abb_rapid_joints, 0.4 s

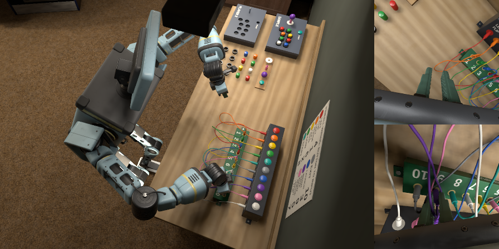R joints 127 30 -110 87 -90 56 28, 624 -133 55, 30 18 -94, -50 86 0, 11. L joints 150 52 -108 122 -88 89 -81, 470 262 201, 30 17 -94, 53 -85 2, 20. Torso joints 402. Base. Camera 612 -593 1396, -18 45 -87, 93 36 -1
T_ROB_R: MoveAbsJ [126.5,30.1,-110.4,86.9,-90.3,56.4,27.9], vmax, fine, tool0;
T_ROB_R: g_MoveTo 10.7;
T_ROB_L: MoveAbsJ [150.3,52.0,-108.3,121.8,-88.4,89.1,-81.3], vmax, fine, tool0;
T_ROB_L: g_MoveTo 20.0;
Set_torso [402.3];
Set_base [0.0,0.0,0.0];

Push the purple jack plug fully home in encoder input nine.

T_ROB_R: MoveAbsJ [126.5,30.2,-110.3,87.0,-89.9,57.0,27.8], vmax, fine, tool0;
T_ROB_R: g_MoveTo 0.0;
T_ROB_L: MoveAbsJ [150.4,52.0,-108.2,121.8,-88.3,89.2,-81.3], vmax, fine, tool0;
